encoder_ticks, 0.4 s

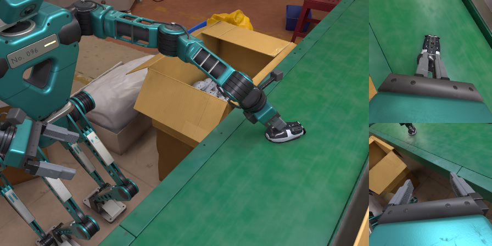R joints 26 48 -5 138 -107 77 10, 411 -157 890, 57 62 -54, 71 -70 -6, 94. L joints 86 18 -83 41 -138 82 80, 706 318 804, 40 55 -74, 81 -59 0, 17. Torso joints 7. Camera 918 -415 1434, -45 60 -66, 80 59 0
2342,2598,1990,3618,831,2925,2164,94,3026,2250,1099,2513,474,2976,2958,17,7

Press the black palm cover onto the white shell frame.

2345,2596,1986,3615,829,2926,2164,94,3010,2243,1095,2496,470,2957,2964,16,7
